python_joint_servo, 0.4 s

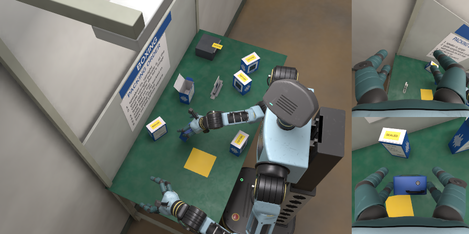R joints -1 4 -35 121 -26 -89 145, 456 -102 150, 62 -14 -77, -39 -91 -14, 87, tips 19 -51 131, 19 52 131, -19 43 132, -19 -44 131. L joints -3 36 29 134 63 -71 107, 493 314 386, 85 -34 -40, -18 -90 39, 90, tips 19 53 131, 19 -53 131, -19 -53 131, -19 53 131. Torso joints 770. Base. Camera 211 635 1690, 18 -44 -88, -97 -24 -8
right.servo_j([-0.019, 0.062, -0.608, 2.109, -0.460, -1.559, 2.529])
right.gripper.move(0.087)
right.move_thumb(0.019, -0.051, 0.131)
right.move_index(0.019, 0.052, 0.131)
right.move_middle(-0.019, 0.043, 0.132)
right.move_ring(-0.019, -0.044, 0.131)
left.servo_j([-0.060, 0.634, 0.502, 2.346, 1.101, -1.234, 1.873])
left.gripper.move(0.090)
left.move_thumb(0.019, 0.053, 0.131)
left.move_index(0.019, -0.053, 0.131)
left.move_middle(-0.019, -0.053, 0.131)
left.move_ring(-0.019, 0.053, 0.131)
torso.move(0.770)
base.move(0.000, 0.000, 0.000)

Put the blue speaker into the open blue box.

right.servo_j([0.156, 0.178, -0.533, 2.238, -0.093, -1.684, 2.198])
right.move_middle(-0.019, 0.026, 0.131)
right.move_ring(-0.019, -0.028, 0.131)
left.servo_j([-0.250, 0.495, 0.275, 2.309, 1.188, -0.959, 1.383])
left.gripper.move(0.091)
